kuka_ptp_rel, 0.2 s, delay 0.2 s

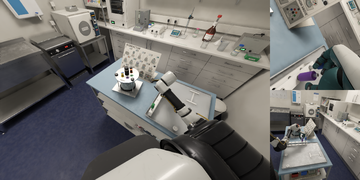R joints 0 38 112 6 -87 38, 409 -467 125, -12 -18 -98, 84 -54 0, 20, tips 15 22 124, 16 72 125, 6 43 74, -10 41 66, -21 39 60. Torso joints 449. Base. Head -25 50. Camera 60 -38 688, 58 -27 -77, -42 -91 0

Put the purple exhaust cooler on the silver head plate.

PTP_REL {A1 -0.08, A2 0.00, A3 0.02, A4 -0.02, A5 0.05, A6 0.04}
GRIP(18.9)
SET_thumb({thumb_x -0.1, thumb_y 2.1, thumb_z 0.0})
SET_index({index_x -0.1, index_y -1.4, index_z 0.0})
